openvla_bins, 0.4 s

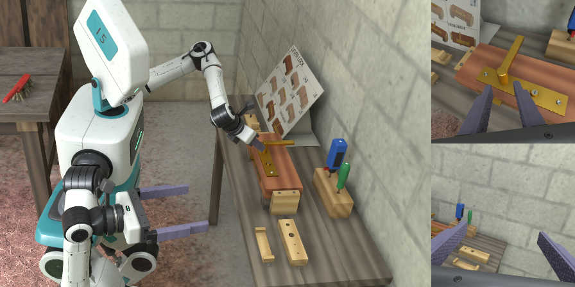R -53 147 1097, 93 -9 37, 36 52 -78, 128. L 146 4 1674, 48 35 80, 64 49 -60, 38. Base. Camera 1944, 7 -81 -58

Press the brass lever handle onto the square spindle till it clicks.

128 128 128 128 128 128 255 84 115 99 125 173 160 76 128 128 128
